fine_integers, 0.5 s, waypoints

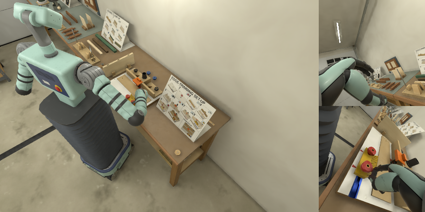R 248 -319 75, -9 -10 -99, 65 75 -14, 0, tips 28 66 79, 24 93 102, 4 33 54. L 252 618 253, 78 14 -61, -46 -54 -71, 60, tips 12 -3 104, 18 -76 105, 4 -76 105. Base. Camera -431 -867 1182, 53 29 -80, 47 -88 0
24758,-31940,7506,-10780,-28945,1982,0,2780,6556,7928,2426,9269,10190,416,3327,5421,25208,61763,25274,-21661,10859,-9554,6026,1238,-300,10409,1797,-7567,10526,351,-7604,10541,0,0,0

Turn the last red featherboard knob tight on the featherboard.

21572,-32133,7485,-10781,-28948,1989,0,2808,6537,7909,2449,9202,10216,415,3329,5410,25210,61763,25269,-21670,10856,-9557,6065,1254,-252,10386,1801,-7601,10547,346,-7670,10537,-4,-13,1
